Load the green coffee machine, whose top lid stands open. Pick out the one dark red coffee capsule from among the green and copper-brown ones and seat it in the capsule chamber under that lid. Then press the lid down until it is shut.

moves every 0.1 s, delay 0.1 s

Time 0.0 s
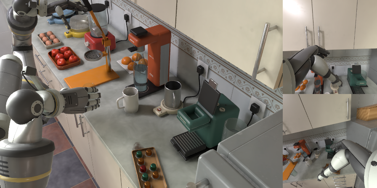C539 R454628415485561577598501519081t513490603i518589604m503590605r489590602l476588586e429670336 L434627532575560472440543432081t513510603i518411604m503411605r489410602l476412586e359677563

hold
Lm500501500
Li498500500m500516499r500509501l500502501
Li496500500m500537488r500536496l502520506
Li496500500m501547468r502554473l505545497
Li497500500m502536463r502544457l506552473
Lm501516473r502521462l504533460
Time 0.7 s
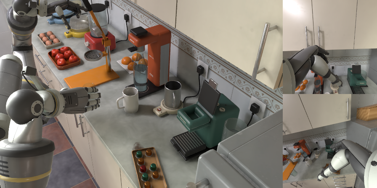C539 R454628415485561577598501519081t513490603i518589604m503590605r489590602l476588586e429670336 L434627532575560472440543432065t513510603i514411604m504455585r490457588l480446589e359677563

Lm501504488
Lm500501494l500500488
Lm500500496r500499495l500500496
L506505498502501501500t500497501i500503501l500500498
L516513494504502502500t500493501i500507501
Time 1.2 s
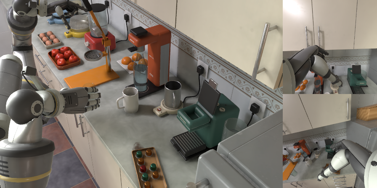C539 R454628415485561577598501519081t513490603i518589604m503590605r489590602l476588586e429670336 L435627532575560472440543432061t513511603i513411604m505463563r491467557l482468552e359677563

L526522490507504503500t500490501i500510501
L534529487510505505500t500489500i500510500
L537533484512506506500t500489500i500510500
L536535482513506506500t500489500i500510500
L534535480514506507500t500489500i500511500
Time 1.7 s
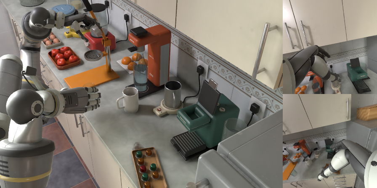C539 R454628415485561577598501519081t513490603i518589604m503590605r489590602l476588586e429670336 L451642525567571477431548446038t513496604i513426605m505463563r491466555l482467550e367679565

L533535480514507507500t500495500i500506500
L533536479515507507500t500497500i500505500
L532537478515507507500t500498500
L530537477515507507500t500497500
L528536477515508507500t500497500i500504500l500500499
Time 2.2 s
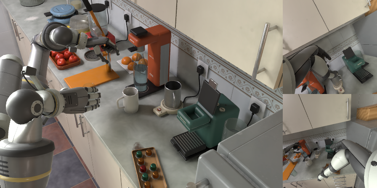C539 R454628415485561577598501519081t513490603i518589604m503590605r489590602l476588586e429670336 L469662514554584491418550470025t513487605i513436605m505463563r491466555l482467550e381675568

L527537477515508507500t501488498i501514498m500500498r500500498l500500498e554510500
L526537476515507507500t500499500i500501500m501500500r500500501l501500500
L525538476515507507500i499496500r500500501
L524539476514507507500m500500501l500500501
L522539475515507507500
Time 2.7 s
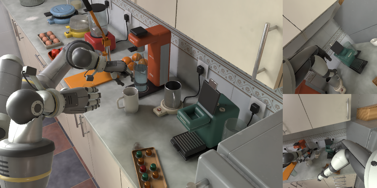C539 R455628415485561577598501519081t513490603i518589604m503590605r489590602l476588586e429670336 L483684502542590510409542496020t513483604i513438605m506463562r492466556l482467550e415685565

L521539473515507507500
L520540473515507507500
L519542473515507507500
L517543473515507507500e525520475
L516544473514507507500
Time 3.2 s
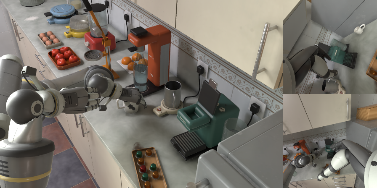C539 R454628415485561577598501519081t513490603i518589604m503590605r489590602l476588586e429670336 L494707487532590531406527519022t513485605i512436605m505463562r492466556l482467550e440706550

L514545474514507507500
L512546474513507507500
L511547475512507506500
L508548477512506505500
L505548479510505504500
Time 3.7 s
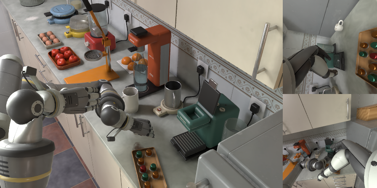C539 R455628415485561577598501519081t513490603i518589604m503590605r489590602l476588586e429670336 L501732474526583550407508536022t513485605i512436605m505463562r492466556l482467550e450717536

L502547481507504503500e503518484
L499542486503502502500e500515489
L497534492
L497522496500500500500
L498510499
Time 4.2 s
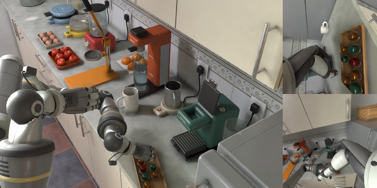C539 R455628415485561577598501519081t513490603i518589604m503590605r489590602l476588586e429670336 L501754466525579556408500540022t513485605i512436605m505463562r492466556l482467550e451727528

L499503499
hold
L500500500
hold
Lt500499500
L495507498t500498500i500501500
L488517495t500493499i501505500m500500499r500500499l501500499
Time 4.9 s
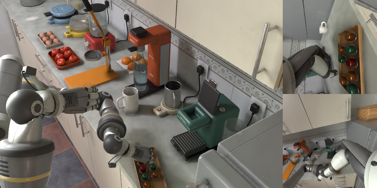C539 R454628415485561577598501519081t513490603i518589604m503590605r489590602l476588586e429670336 L501756466525579556408500540022t513484605i512436605m505463562r492466556l482467550e451728528

L487522494t500499500i500501500m500500501r500500499l501500500
L493523497t500497500i500502500m500500501
L498520499t500494499i500506499m500500499r500500499l500500499
L500515500t500498500i500503500m500500499r500500501l500499500
L500508500t500497500i500503500l500500501
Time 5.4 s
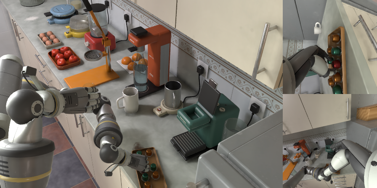C539 R454628415485561577598501519081t513490603i518589604m503590605r489590602l476588586e429670336 L496767464525579556408500540013t513478604i513442605m505464562r492466555l482467549e448734527

L500503500t500498501i500502501m500500501r500500501l500500501
Li500503500
Lt500501500i499500500
Lt500496499i500504499r500500499l500500499
L500494500t501491497i501508498m500500498r500500498l500500498
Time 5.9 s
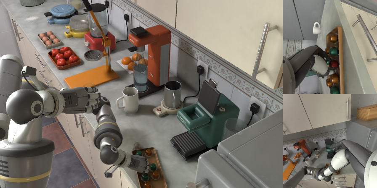C539 R454628415485561577598501519081t513490603i518589604m503590605r489590602l476588586e429670336 L496769464525579556408500540012t513478605i512442605m505464562r492466556l482467550e447734527

L500483500t501488497i502511497m500500497r500500497l501500498
L502469501l501500498e509486502
L506456504i502512497m500500497r500500498l501499498e512480503
L512450508r500500498l501500498e512478503
L517451511t501489497i501511497m500500497r500500498l500500498e510477504
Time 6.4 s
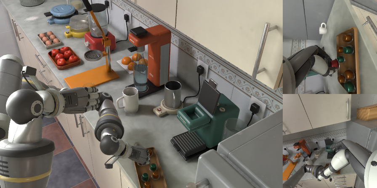C539 R454628415485561577598501519081t513490603i518589604m503590605r489590602l476588586e429670336 L498753465525579556408500540009t513476604i513444605m505464559r492466552l483467547e450729527

L522454514500499500500r500500498l500500498e509477505
L526456517e508477506
L530459519m500500497r500500498l500500498e506478506
L533462521e505479505
L534465523500499500500e504480504
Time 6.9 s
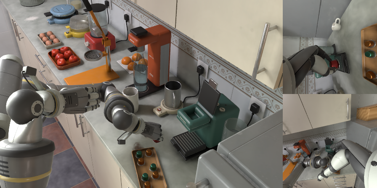C539 R455628415485561577598501519081t513490603i518589604m503590605r489590602l476588586e429670336 L512728474524579556408500539009t513476604i513444605m505463555r492467550l482467545e455716530

L536469523m500499499r500499499l500499499
L538472524
L540475526
L541480527
L542485527m500500499r500499499l500499499
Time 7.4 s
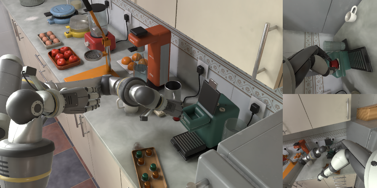C539 R454628415485561577598501519081t513490603i518589604m503590605r489590602l476588586e429670336 L534712488523579557408500539010t513476604i513444605m505463553r492466548l482466543e458707531

L538491524500499499500
L531496520
L520499513
L509500506r499499499
hold
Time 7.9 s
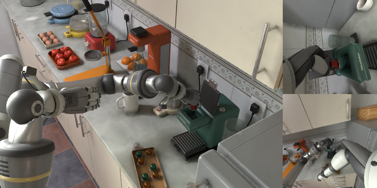C539 R455628415485561577598501519081t513490603i518589604m503590605r489590602l476588586e429670336 L550709499523579557407500538010t513476604i513444605m505463552r492465547l482465543e461703528

hold
hold
L500501500
L503507502496500502500
L506514504491500504500
L505518503488500505500
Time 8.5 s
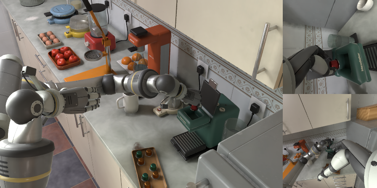C539 R454628415485561577598501519081t513490603i518589604m503590605r489590602l476588586e429670336 L551711499522582553407500538010t513476604i513444605m505463552r491464547l482465542e461703527

L502517502488500505500
L500515501491501504500
L500512501493500502500
L500511500496500501500
L500510500
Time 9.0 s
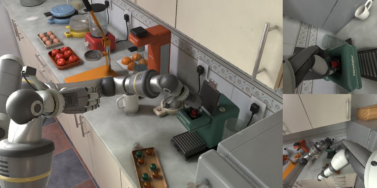C539 R454628415485561577598501519081t513490603i518589604m503590605r489590602l476588586e429670336 L552720500516591538407500538010t513476604i513444605m505463552r491464547l482465542e460707528

L499507498
L499505497
hold
hold
hold
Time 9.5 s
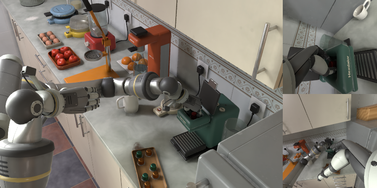C539 R454628415485561577598501519081t513490603i518589604m503590605r489590602l476588586e429670336 L551723499516591538408500538010t513476604i513444605m505463552r491464547l482465542e459708528

L500500500t500494499i501505499
Lt500499500i501500500
L501499500t500501500i500499500
hold
L500500500t500501500i499499500
Li500498500
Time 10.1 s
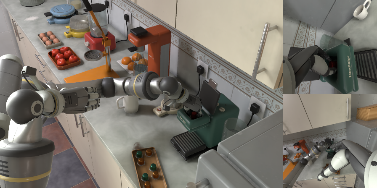C539 R454628415485561577598501519081t513490603i518589604m503590605r489590602l476588586e429670336 L551722499516591538408500538012t513478605i513443605m505463552r491464547l482465542e459708528

Lt500501500
hold
Li500498500
L501499499
L500494499
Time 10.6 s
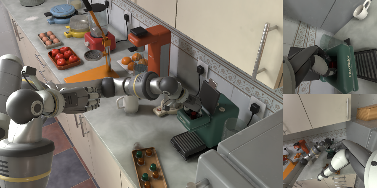C539 R454628415485561577598501519081t513490603i518589604m503590605r489590602l476588586e429670336 L551722499516591538408500538014t512479605i513442605m505463552r491464547l482465542e459708528

L500488499t500501500i500497500
L499482500500499499500t500505500i500495500m500501502r500500501l500500501e502490501
L498476500499498497500t500503500i500499500m500500505r501503503l501502504
L498467501499495494500t500505500i500497500m500500506r500502505l500501503
L499461503498493490500t500507500i500494500m500500505r500501503l501502505
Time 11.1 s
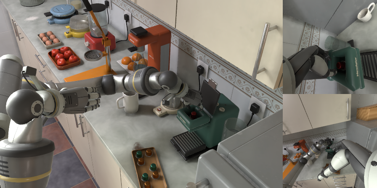C539 R454628415485561577598501519081t513490603i518589604m503590605r489590602l476588586e429670336 L551713499518591537407504536019t512482605i513438605m505463556r492466549l482466545e460705529

L502460505498492487500t500508500i500493500m500500505r500500502
L506462509498491487500r500499503l501501503
L511464511498490487500m500500503
L516466512498491487500r500500503l500500501
L521472514498492487500l500500501
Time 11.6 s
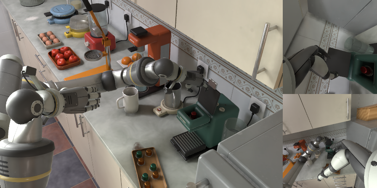C539 R454628415485561577598501519081t513490603i518589604m503590605r489590602l476588586e429670336 L555691503533586538406527519030t512490605i513431605m505463562r492465554l482467549e461699529

L525479516498492489500
L523494514499494492500
L518508510500497495500
L509515505
L501516501
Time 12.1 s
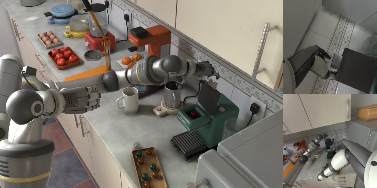C539 R455628415485561577598501519081t513490603i518589604m503590605r489590602l476588586e429670336 L566687510542582540410542509030t512490605i513431605m505463562r492466555l482468550e464697524

L498510499
hold
hold
hold
L490499496e496499508
L480498490
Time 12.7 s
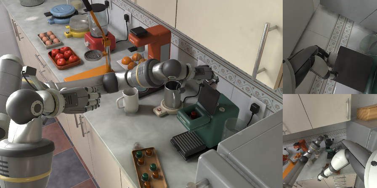C539 R454628415485561577598501519081t513490603i518589604m503590605r489590602l476588586e429670336 L566690510542581540410542509031t512490605i513431605m505463562r492466555l482468550e463699525

L470499485498500499500
L464503482496499499500
L462509481494499500500i500501501
L464515482492499500500
L467521483491499500500
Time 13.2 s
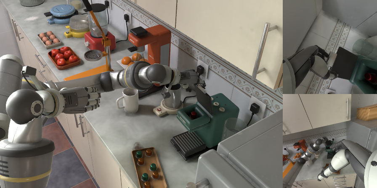C539 R454628415484561577598501519081t513490603i518589604m503590605r489590602l476588586e429670336 L549691502543583536410544506031t512490605i512430605m505463562r492466555l482468550e457704533

L469526484490499500500
L473531486490499499500
L477534489492499499500
L483531492493499500500e486511510
L489527494495499500500
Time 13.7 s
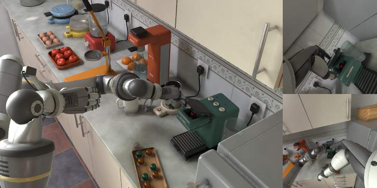C539 R454628415484561577598501519081t513490603i518589604m503590605r489590602l476588586e429670336 L533707493544587522411546496031t512490605i512431606m505463562r492466555l482468550e449713540

L494522496497500500500
L497517498
L499513500
L499511500i500500499
L499511500
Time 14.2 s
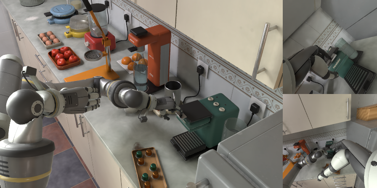C539 R455628415485561577598501519081t513490603i518589604m503590605r489590602l476588586e429670336 L530718491544588518411546493031t512490605i512431606m505463562r492466555l482468550e445717542

L500513500
L502515500i501504500
L502516501i502506501
L502513501i502508501
Li502510501
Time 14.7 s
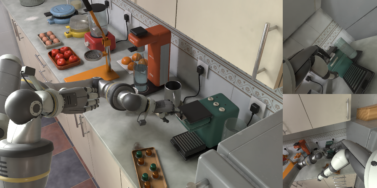C539 R454628415485561577598500519081t513490603i518589604m503590605r489590602l476588586e429670336 L529721491546587518412548493034t512490605i511424604m505463562r492466555l482468550e443718543

Li503513501
Li503514501
L503509501i503515501
L502498501i503517501
L499485500t500505500i503512501
L487474496t500508500i503506501
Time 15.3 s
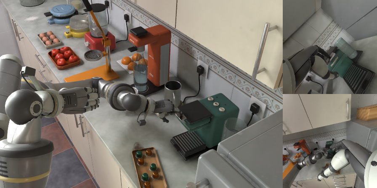C539 R454628415485561577598501519081t513490603i518589604m503590605r489590602l476588586e429670336 L529720491546587518412548493033t512491605i512427605m505463562r492466555l482468550e443718543

L473467493t500511500i501491501
L465472492t500511500i499482500e501487504
L464481491t500511499i498481498e500490504
L471488492t501509498i499485497e501495502
L479492494
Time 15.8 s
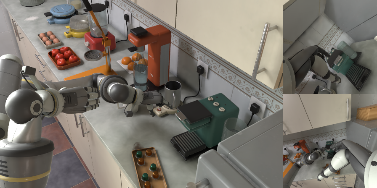C539 R454628415485561577598501519081t513490603i518589604m503590605r489590602l476588586e429670336 L515706487544588518411546493051t512505605i513419606m505463562r492466555l482468550e445713544

L488496497t500503499i500496499
hold
hold
hold
hold
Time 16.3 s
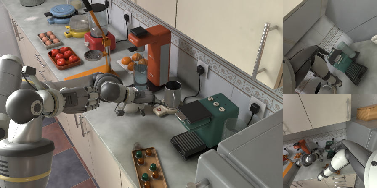C539 R454628415485561577598501519081t513490603i518589604m503590605r489590602l476588586e429670336 L509704486544588518411546493061t512510603i513411604m505463562r492466555l482468550e445712544

hold
hold
hold
hold
hold
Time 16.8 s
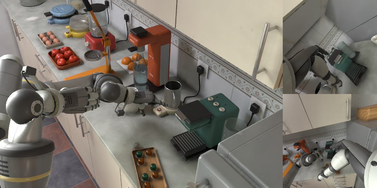C539 R454628415485561577598501519081t513490603i518589604m503590605r489590602l476588586e429670336 L509704486544588518411545493061t512510603i513411604m505463562r492466555l482468550e445712544

hold
hold
hold
hold
hold
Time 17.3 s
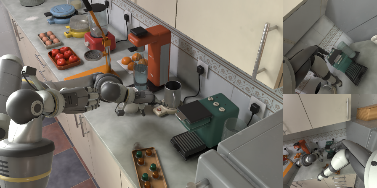C539 R454628415485561577598501519081t513490603i518589604m503590605r489590602l476588586e429670336 L509704486544588518411545493061t512510603i513411604m505463562r492466555l482468550e445712544

done
